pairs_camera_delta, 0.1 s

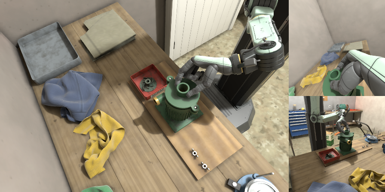R 139 -30 639, -60 74 30, -62 -67 40, 21, tips 19 28 148, 20 83 150, 8 54 76, -14 52 68. Camera 756, -8 -47 -88

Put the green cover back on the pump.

position x=+1 y=+2 z=+4 rotation rx=-0.1 ry=+0.0 rz=+0.0 grip=-15 thumb thumb_x=+6 thumb_y=+42 thumb_z=-16 index index_x=+8 index_y=-41 index_z=-17 middle middle_x=+0 middle_y=+0 middle_z=+0 ring ring_x=+0 ring_y=+0 ring_z=+0
